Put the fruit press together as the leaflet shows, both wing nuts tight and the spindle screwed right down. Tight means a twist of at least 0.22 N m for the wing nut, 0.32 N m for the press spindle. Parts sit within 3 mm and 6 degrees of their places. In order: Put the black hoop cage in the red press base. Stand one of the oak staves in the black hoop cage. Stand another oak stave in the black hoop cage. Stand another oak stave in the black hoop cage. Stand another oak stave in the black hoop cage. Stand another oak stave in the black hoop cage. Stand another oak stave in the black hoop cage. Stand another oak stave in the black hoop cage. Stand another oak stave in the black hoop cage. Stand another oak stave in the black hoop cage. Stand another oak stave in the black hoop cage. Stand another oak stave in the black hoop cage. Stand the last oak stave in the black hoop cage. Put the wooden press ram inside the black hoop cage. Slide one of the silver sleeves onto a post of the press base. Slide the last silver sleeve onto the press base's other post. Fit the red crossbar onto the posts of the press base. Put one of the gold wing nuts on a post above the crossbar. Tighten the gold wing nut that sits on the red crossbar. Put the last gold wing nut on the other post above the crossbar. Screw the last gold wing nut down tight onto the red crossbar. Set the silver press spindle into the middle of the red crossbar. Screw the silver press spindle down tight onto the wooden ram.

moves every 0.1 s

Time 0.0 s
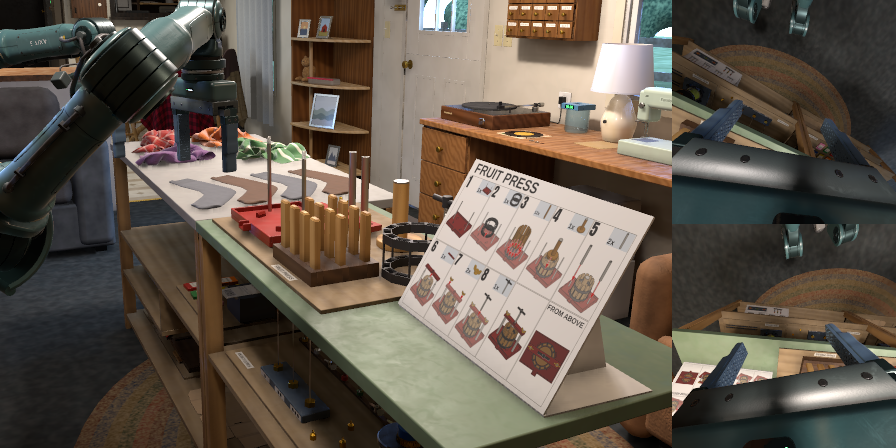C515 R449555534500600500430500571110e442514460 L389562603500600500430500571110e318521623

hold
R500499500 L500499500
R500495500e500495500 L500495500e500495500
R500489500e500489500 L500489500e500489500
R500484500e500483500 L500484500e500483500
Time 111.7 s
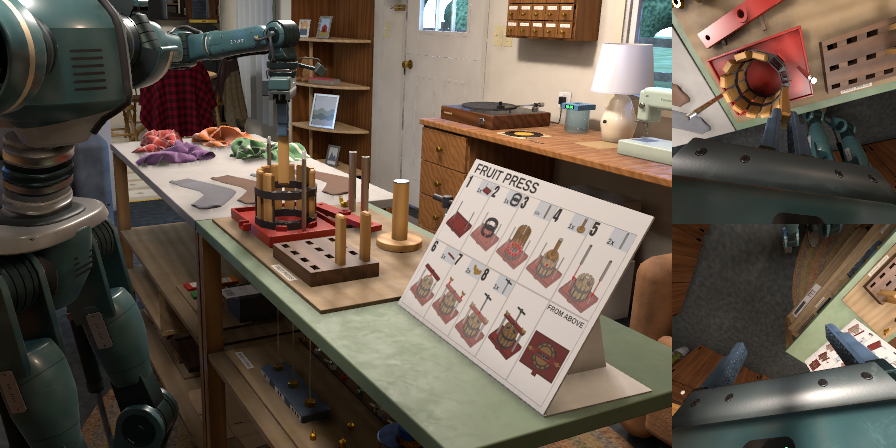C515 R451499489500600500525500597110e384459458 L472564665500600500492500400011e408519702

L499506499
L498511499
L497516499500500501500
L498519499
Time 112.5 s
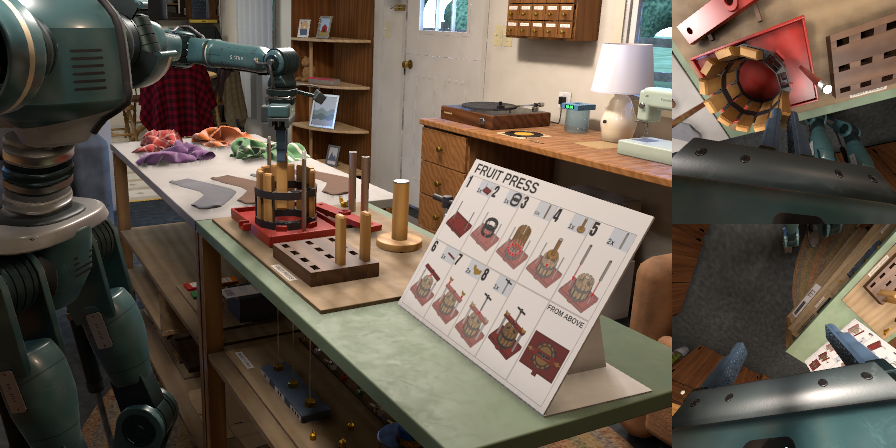C515 R451499489500600500525500597110e384459458 L471580664499600500492500400011e407518702

L500528500
L500521500
L500514500
L500509500e502495501
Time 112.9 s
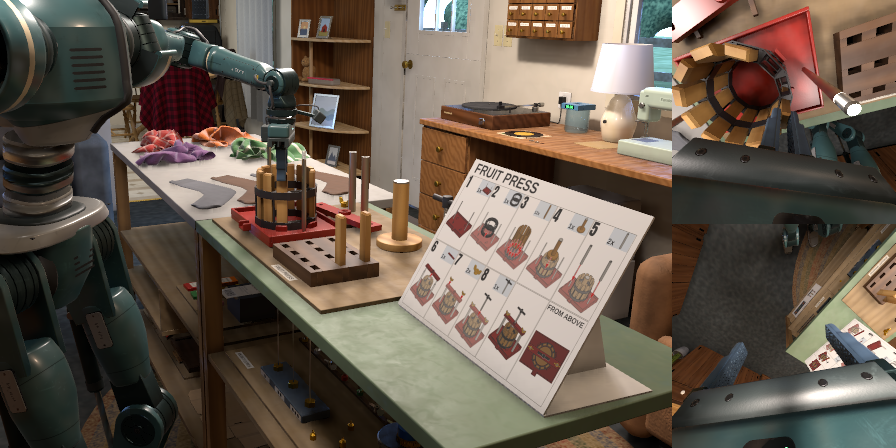C515 R451499489500600500525500597110e384459458 L471590665500600500492500400011e409518702

Le503495500
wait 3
L500500500
hold
hold
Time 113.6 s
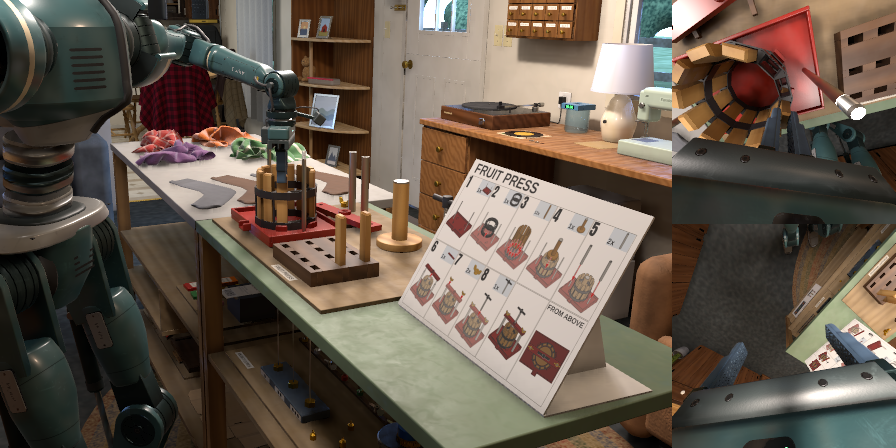C515 R451499489500600500525500597110e384459458 L471590665500600501492500400011e409517702

hold
L500500500500500500513
hold
hold
hold
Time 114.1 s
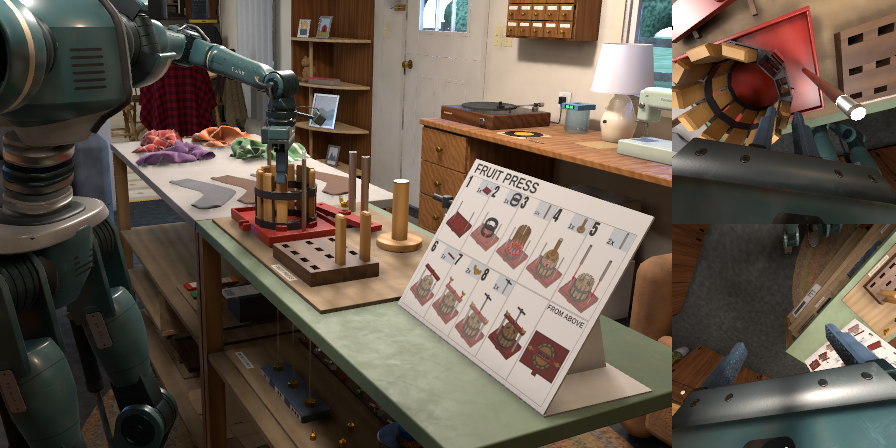C515 R451499489500600500525500597110e384459458 L471590665500600501492501400024e409517702

L500497500
L500489500
L500478498500503500506
L502464495500509500500
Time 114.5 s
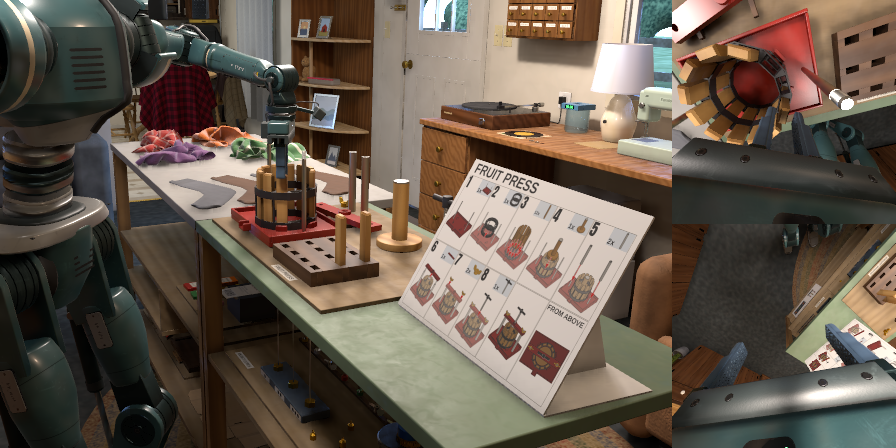C515 R451499489500600500525500597110e384459458 L471586664500600500490500400024e408517702

L504461486500514500500
L509474471500516500500
L514489457500518501500
L516500450500518501500
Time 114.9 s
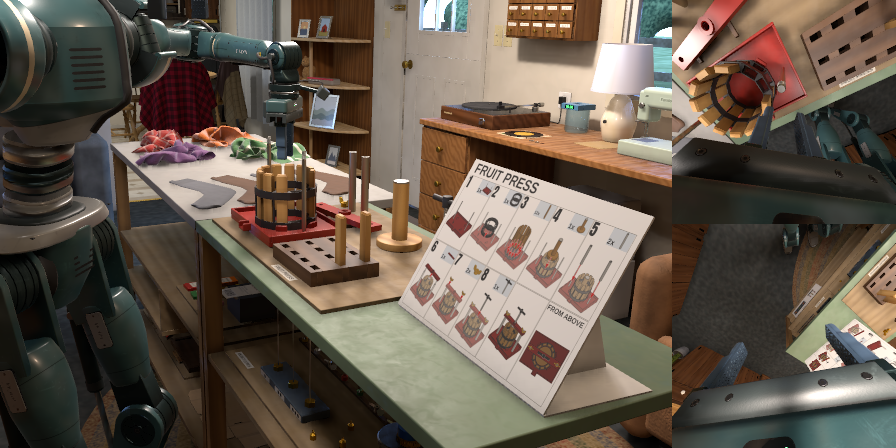C515 R451499489500600499525500597110e384459458 L474574653500600501469500405030e417514701

L518505449500518500500
L520507449499518500500e555482478
L522507450499518500500
L524506452500518500500
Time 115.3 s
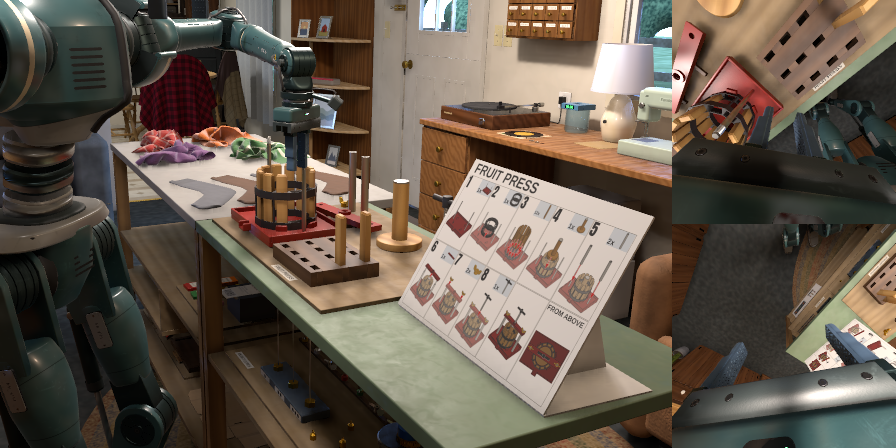C515 R451499489500600499525501597110e384459458 L482577632500600501445500417030e441507692

L526507453500519500500
L528507453499518499500
L530507454499518499500
L531506456499518500500e536495457
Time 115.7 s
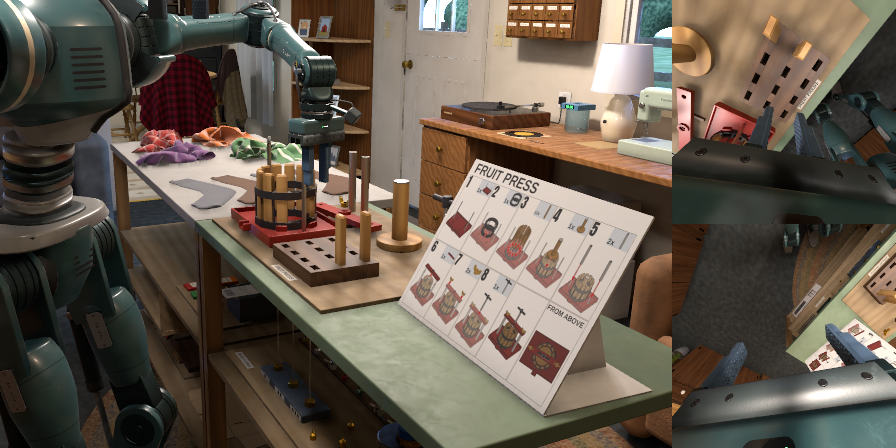C515 R451499489500600499525501597110e384459458 L494580612500600501425501434030e460504675

L531510460499518500500e531500458
L526521468499517499500
L517530479499515499500
L509531490500509499500
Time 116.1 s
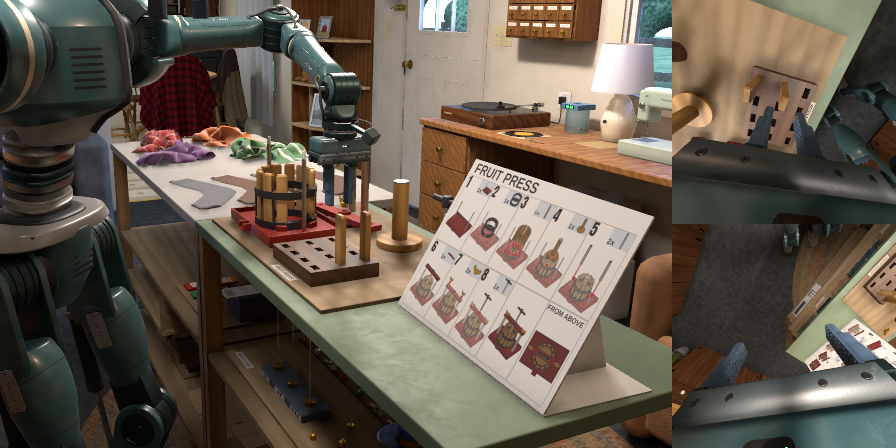C515 R451499489500600500525500597110e384459458 L504587598500600501411500455030e470507659

L503524498
L500516501
L500508501
hold
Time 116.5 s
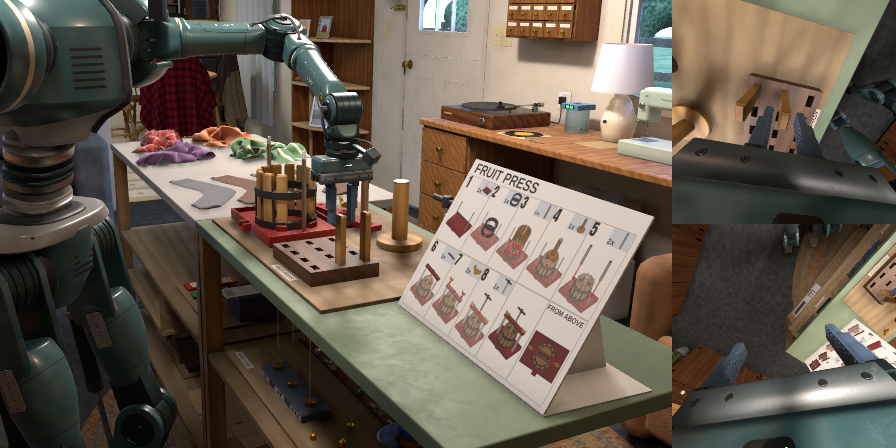C515 R451499489500600500525500597110e384459458 L505595597501600501410501457030e471510657

hold
L500500501500500500470
hold
hold
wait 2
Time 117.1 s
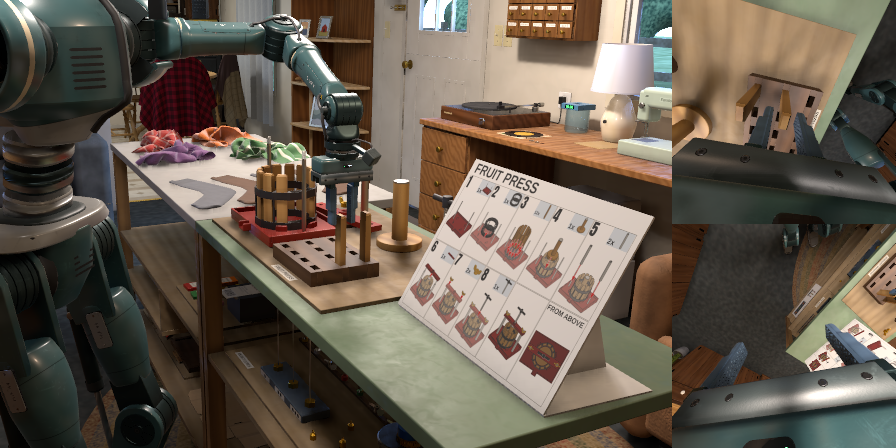C515 R451499489500600500525500597110e384459458 L505595598501600501410501457030e471510657

hold
hold
hold
hold
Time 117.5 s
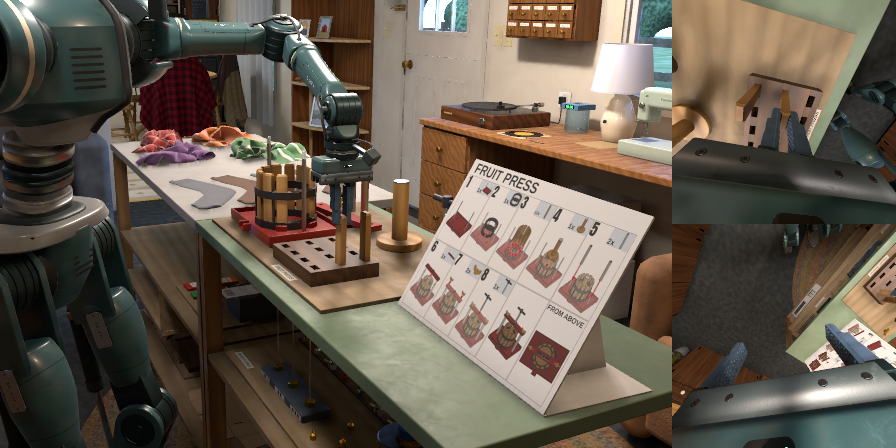C515 R451499489500600500525500597110e384459458 L505595598501600501410501457011e471510657

hold
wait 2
L500491500
L500481501500501500500
L500466504500505500500
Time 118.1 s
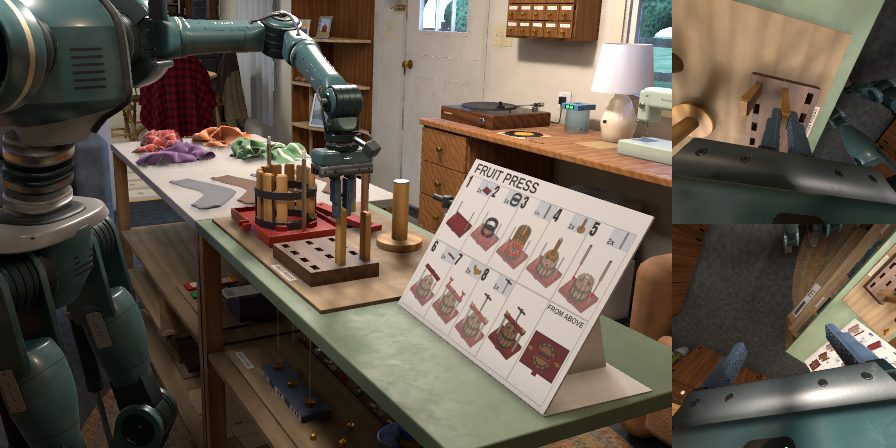C515 R451499489500600500525500597110e384459458 L505590598501600501409501458011e471509658

L499457510500510500500
L498461526500514500500e483481526
L497471541500517500500
L495479550500518501500
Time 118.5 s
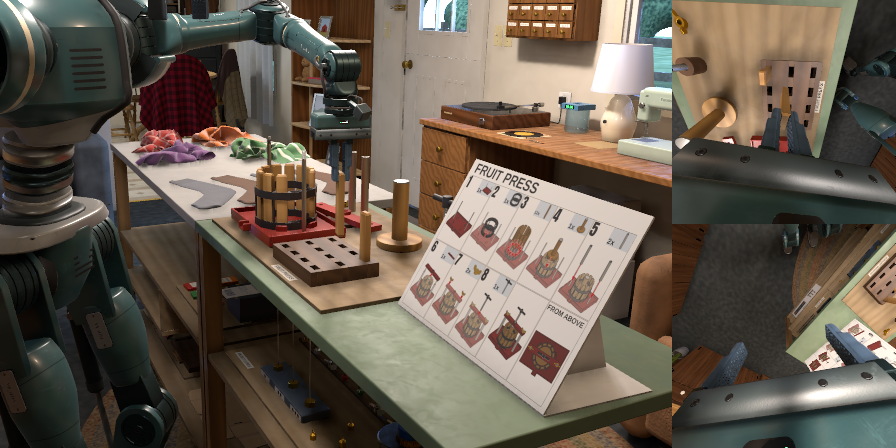C515 R451499489500600500525500597110e384459458 L504575610501600500402501479011e464502668

L494482552500518501500
L492483551501518500500
L490482551501518500500
L488482551501518500500
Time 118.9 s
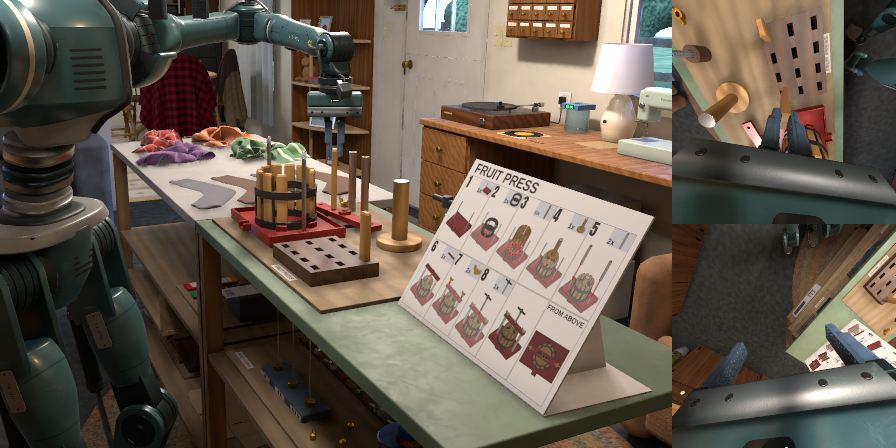C515 R451499489500600500525500597110e384459458 L500567632501600500400501505011e451503684

L487482551501518500500
L485482550501519500500
L483483549500519501500
L482483548500518501500
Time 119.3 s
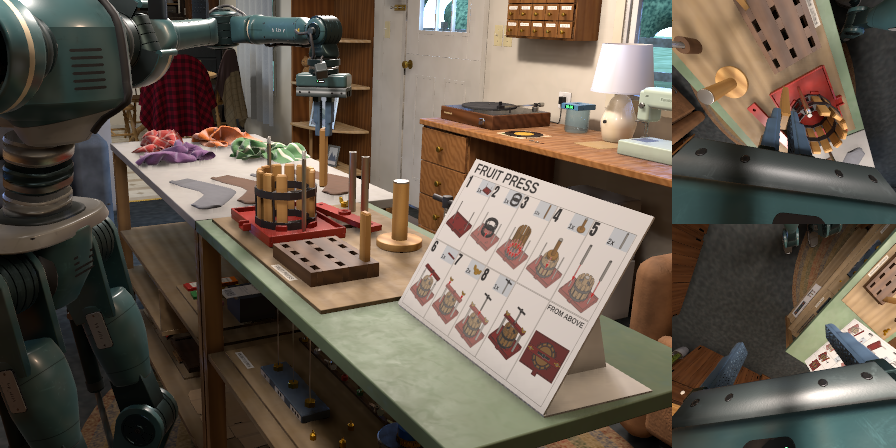C515 R451499489500600500525500597110e384459458 L494560653500600500405500531011e434507695

L481484547501518500500
L481489544501517500500
L482497538501515500500
L488510524501511500500
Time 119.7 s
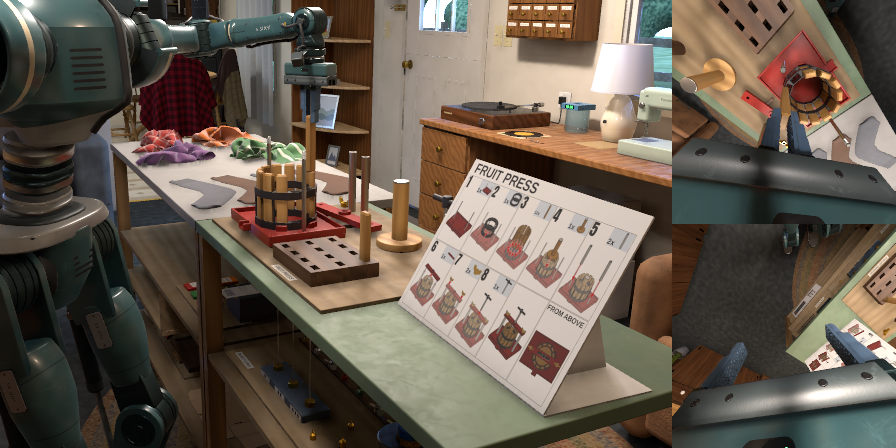C515 R451499489500600500525500597110e384459458 L486557670501600500415501552011e420513700

L495519511501508500500
L499517503
L501510501500502500500
L500504500
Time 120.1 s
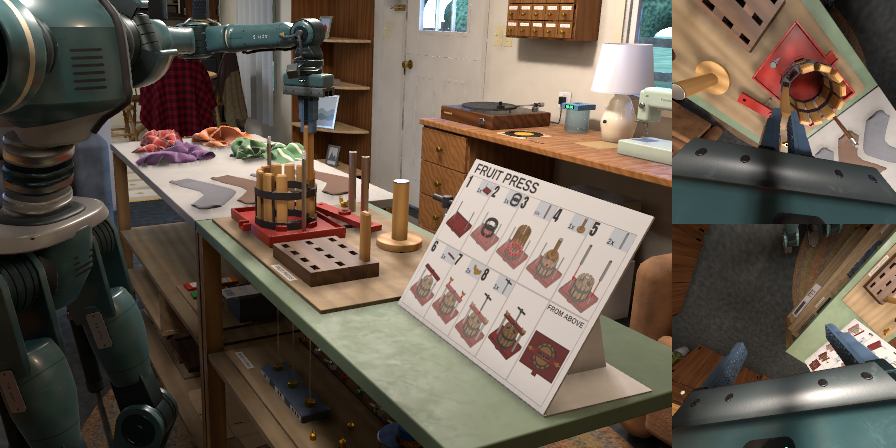C515 R451499489500600500525500597110e384459458 L486563672501600501418500557011e417514701

L500502500500500500500
hold
L500500499
hold
hold
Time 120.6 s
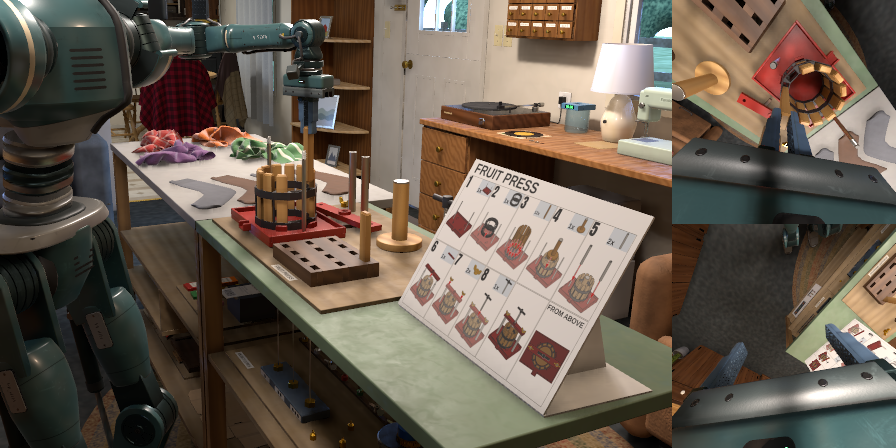C515 R451499489500600500525500597110e384459458 L486563671501600501418500557011e417514701

hold
L499505499
L498511498
L497516499
L498519499
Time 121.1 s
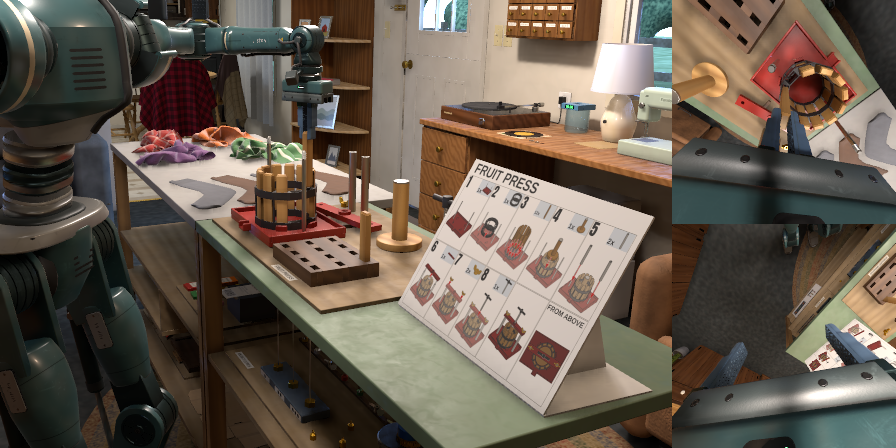C515 R451499489500600500525500597110e384459458 L485567671500600501418500557011e417514701

L499526500
L500531500
L500534500
L500533500499500500500
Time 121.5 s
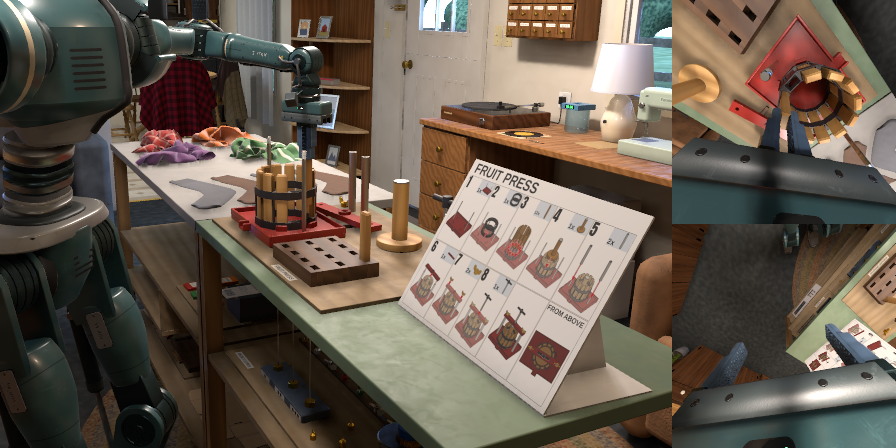C515 R451499489500600500525500597110e384459458 L485578671500600501418500557011e417514701

L500528500
L500521499
L499514499
L499508499
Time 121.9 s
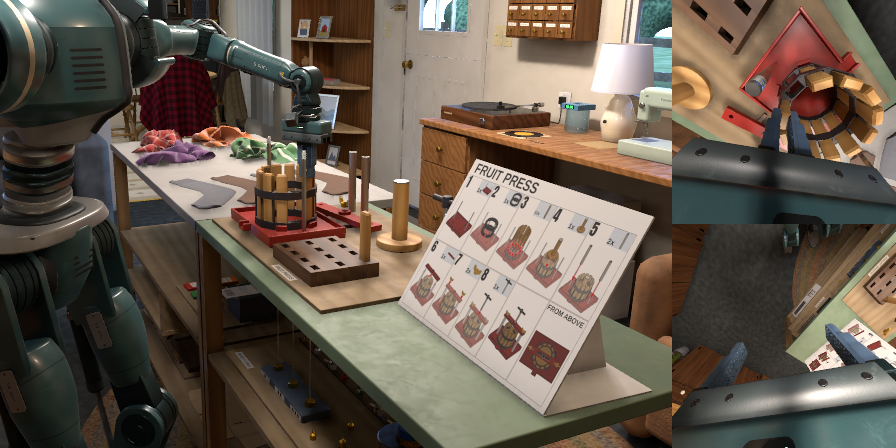C515 R451499489500600500525500597110e384459458 L485589671501600500418500557011e419513700

L500504499
hold
hold
hold
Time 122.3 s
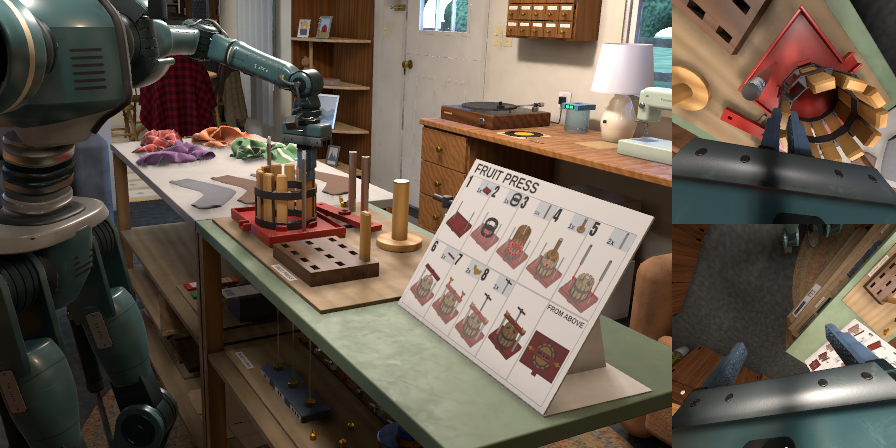C515 R451499489500600500525500597110e384459458 L485590671500600501418500557011e420513700

L500500499500500500513
hold
hold
hold
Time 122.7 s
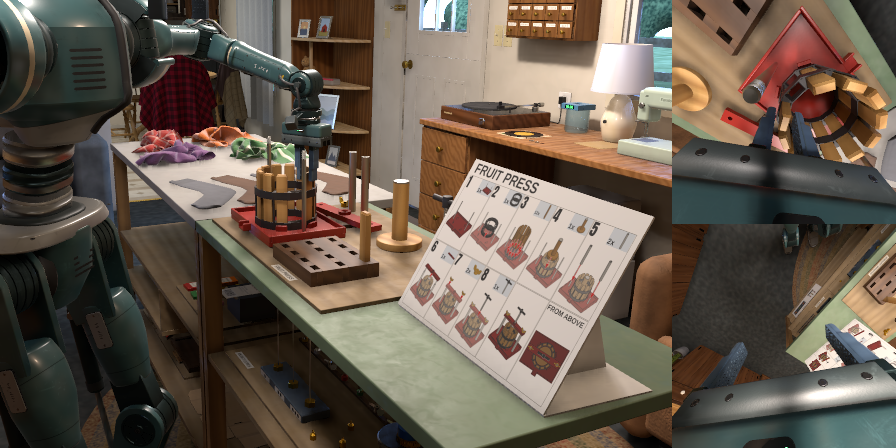C515 R451499489500600500525500597110e384459458 L485590671500600501418500557024e420513700

L500495501
L500486501
L501474499500496500506
L504461495500490500500
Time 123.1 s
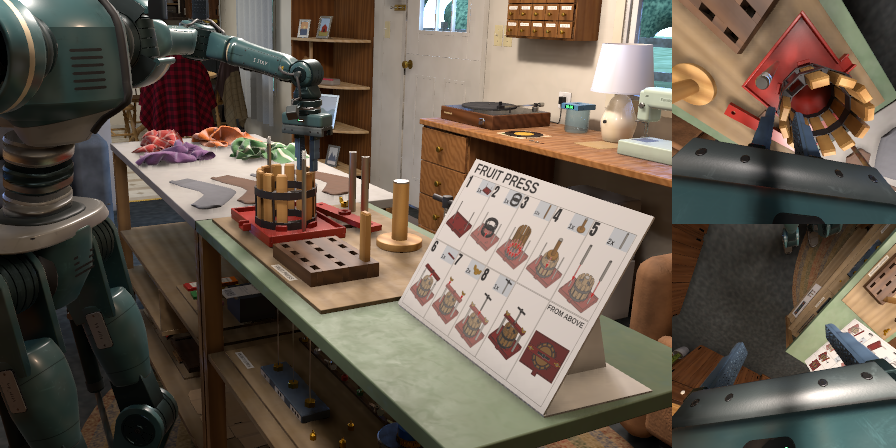C515 R451499489500600500525500597110e384459458 L485583671501600500416500554029e418513701

L510463486500486500500
L521477473500484500500
L528493463500482501500
L531502457500482501500
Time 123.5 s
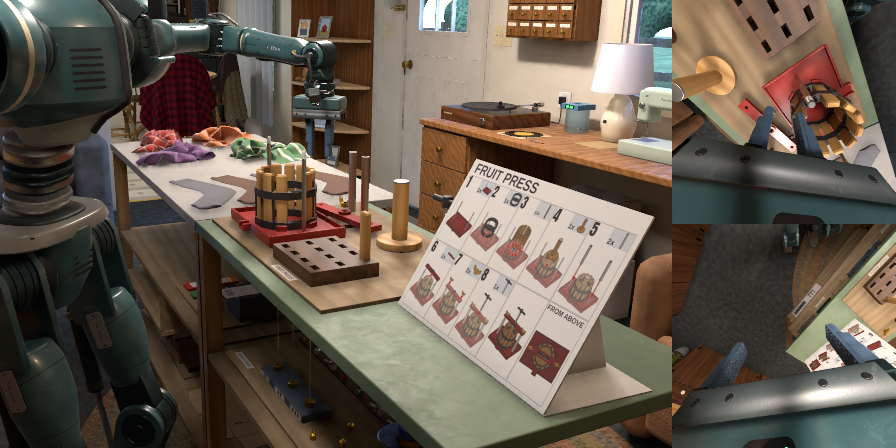C515 R451499489500600499525500597110e384459458 L494574659500600501405500532030e428511698

L530506455499482500500
L528507453499482499500e545492475
L526507452500481500500e544493472
L524506452500481500500e541495470
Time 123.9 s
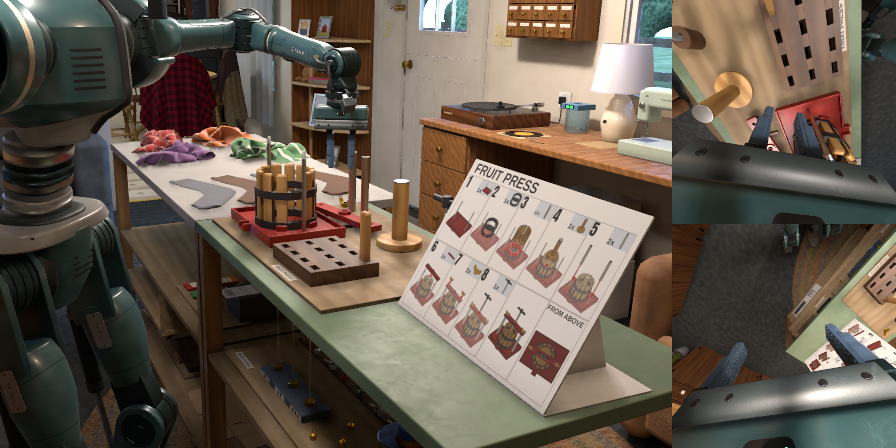C515 R451499489500600499525501597110e384459458 L505577639500600501400500505030e447508687

L522507451500482500500e538498468
L520507450500482499500e535499466
L518508449499482499500e532499464
L516507449499482500500
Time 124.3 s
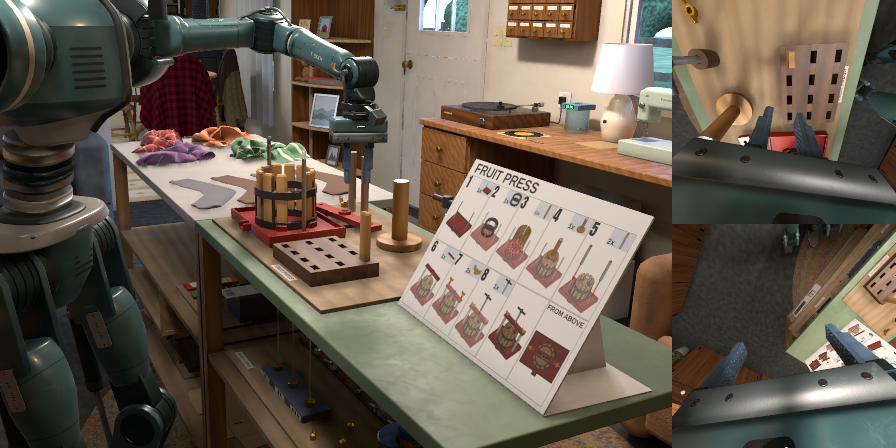C515 R451500489500600500525500597110e384459458 L513580617500600500402500479030e462507672

L514512454500482500500
L510524463500482500500
L506531476500486499500
L502530490500493499500
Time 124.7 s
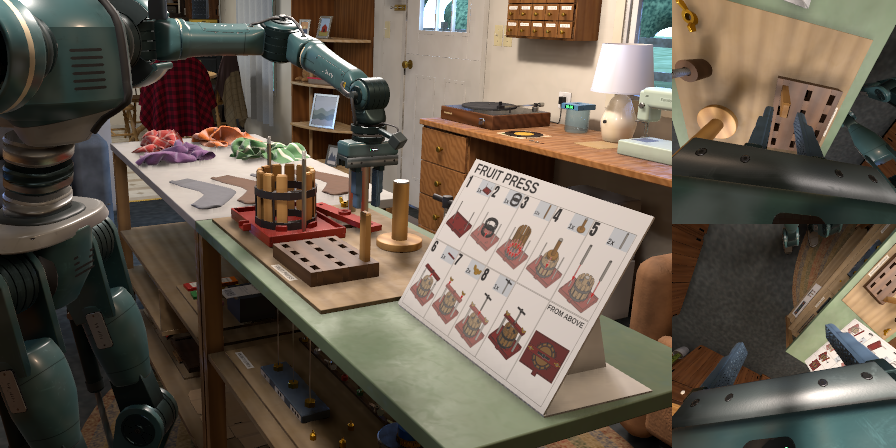C515 R451499489500600500525500597110e384459458 L517590604500600501409500458030e471511658

L500522498
L500514501
L500506500
L500502500
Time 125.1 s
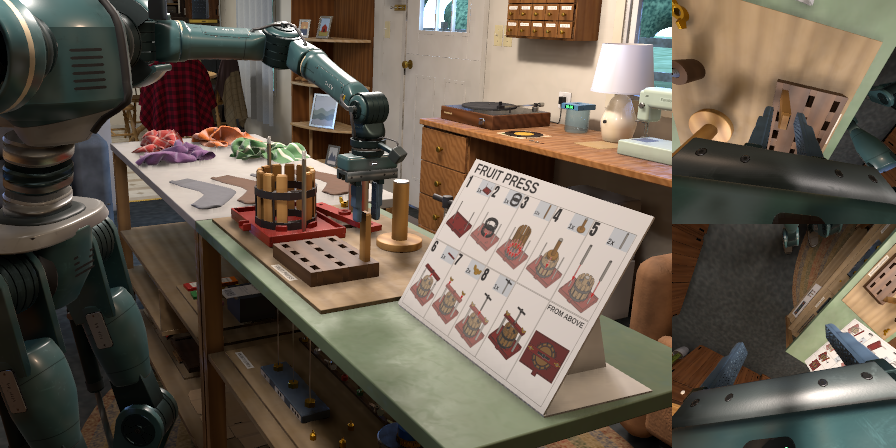C515 R451499489500600500525500597110e384459458 L517595604500600501409501457030e471514657

hold
L500500501500500500470
hold
L500500500
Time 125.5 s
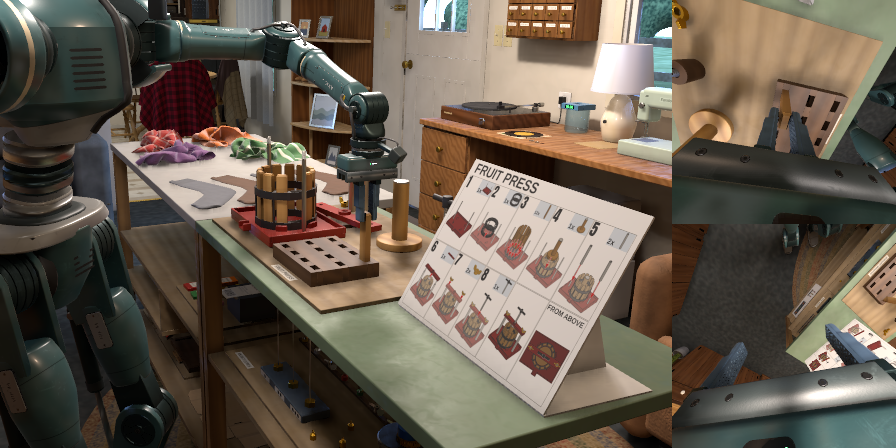C515 R451499489500600500525500597110e384459458 L517595604500600501409501458013e471514657

hold
hold
hold
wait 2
L500492500
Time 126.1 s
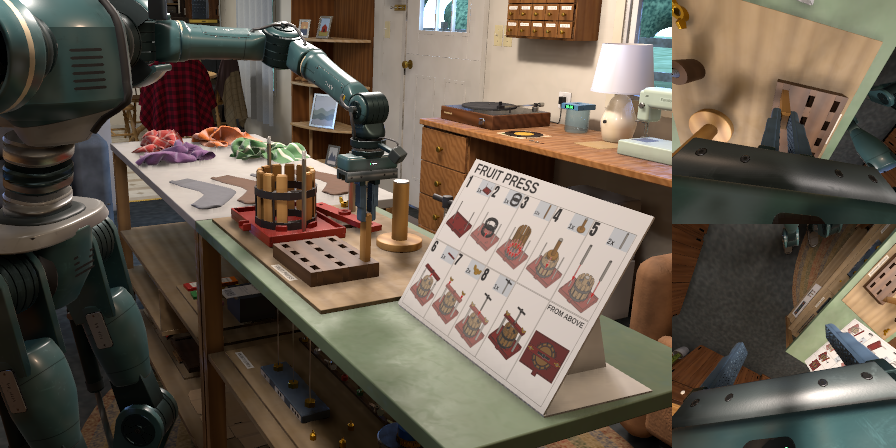C515 R451499489500600500525500597110e384459458 L517595604500600501409501458011e471514657

L500481500500499500500
L501465502500493500500
L501455507500487500500
L501455519500482500500
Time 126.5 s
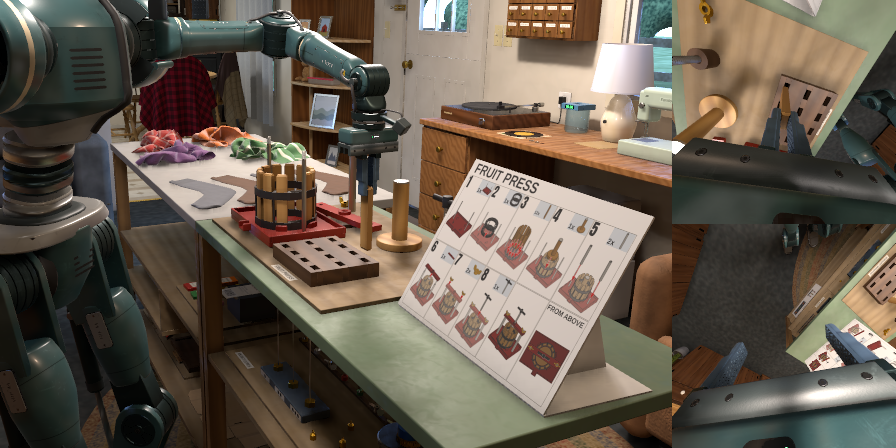C515 R451499489500600500525500597110e384459458 L517580606501600501416501446011e470509660

L501461531500478500500e486481522
L502471542500476500500
L501479548500476501500
L497484552500476501500
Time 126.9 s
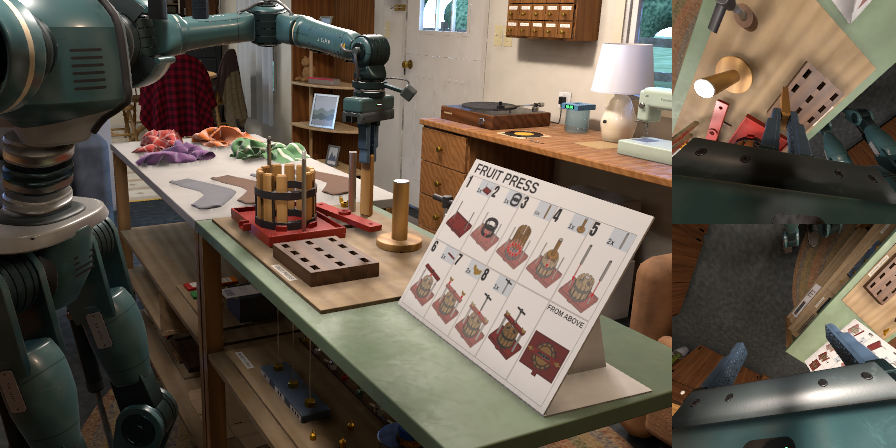C515 R451499489500600500525500597110e384459458 L518568624500600500439500421011e463503670

L493484551500476500500
L486483549501476500500
L480482547501476500500
L475482544500476500500
